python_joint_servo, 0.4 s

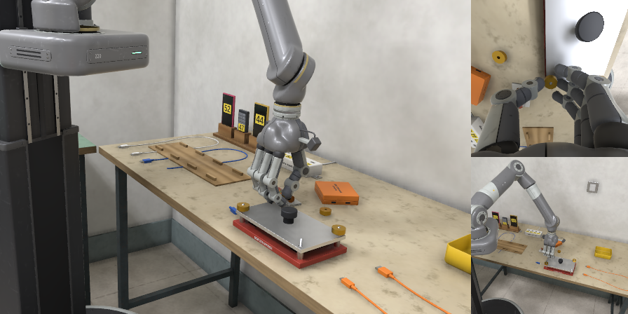R joints -54 62 -41 111 61 44 73, 514 163 64, 0 0 -100, -50 -87 0, 22, tips 0 -21 175, 30 17 176, 0 24 178, -30 17 176. Torso joints 887. Base. Camera 874 -800 458, -42 86 -30, 89 46 5
arm.servo_j([-0.949, 1.090, -0.714, 1.941, 1.061, 0.768, 1.279])
arm.gripper.move(0.022)
arm.move_thumb(0.000, -0.021, 0.175)
arm.move_index(0.030, 0.017, 0.176)
arm.move_middle(0.000, 0.024, 0.178)
arm.move_ring(-0.030, 0.017, 0.176)
torso.move(0.887)
base.move(0.000, 0.000, 0.000)

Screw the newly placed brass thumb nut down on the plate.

arm.servo_j([-1.055, 1.187, -0.851, 1.945, 1.156, 0.920, 2.041])
arm.gripper.move(0.007)
arm.move_thumb(0.000, -0.015, 0.173)
arm.move_middle(0.000, 0.015, 0.176)
